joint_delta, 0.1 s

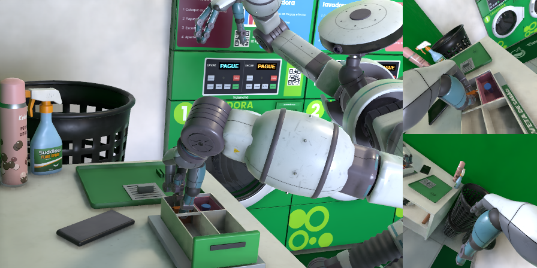R joints 149 56 -62 120 101 -95 44, 554 -161 333, -1 0 -100, 90 43 -1, 119, tips 21 -14 152, 30 130 154, 6 130 155. L joints 11 91 36 97 124 -75 -53, 616 543 60, 2 -6 -100, -50 86 -6, 0, tips 22 -44 153, 25 -72 155, 9 -56 78. Torso joints 281. Camera 562 1647 550, 2 -96 -28, -100 -4 7

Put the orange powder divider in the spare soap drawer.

Rt500500500i500500500 L501500500500500499501501t500500500i500500500m500500500
